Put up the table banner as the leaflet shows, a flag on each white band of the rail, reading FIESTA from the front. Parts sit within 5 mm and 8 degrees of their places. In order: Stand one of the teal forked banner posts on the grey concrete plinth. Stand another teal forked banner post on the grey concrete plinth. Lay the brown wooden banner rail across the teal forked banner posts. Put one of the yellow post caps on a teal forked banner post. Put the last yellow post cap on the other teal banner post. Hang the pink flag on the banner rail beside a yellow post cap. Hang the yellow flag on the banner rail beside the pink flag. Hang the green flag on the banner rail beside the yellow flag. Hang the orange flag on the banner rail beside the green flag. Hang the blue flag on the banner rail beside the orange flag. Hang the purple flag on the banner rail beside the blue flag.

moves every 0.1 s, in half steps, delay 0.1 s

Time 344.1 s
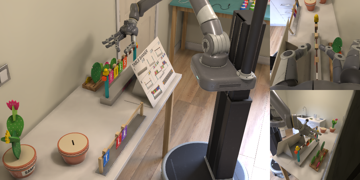C533 R482725706469564430410503543026t500474676i530622660m500523678r470625657e577625718

R472492380502498500500
R472498380504494498500
R472502378506490499500
R474506378510488499500e468484460
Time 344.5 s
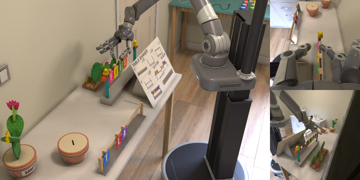C533 R476723679471566430409503541026t500474676i530622660m500523678r470625657e572618708

R478510381512490499500
R480510379512490499500
R482514377512490499500
R482516377514492500500
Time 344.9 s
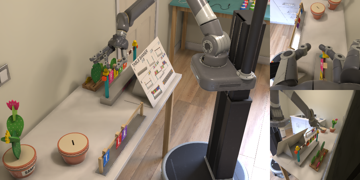C533 R471725652478572434406501533026t500474676i530622660m500523678r470625657e564614698

R484518379514492502500
R486518378514494502500
R488520378516496500500
R490520378516496500500
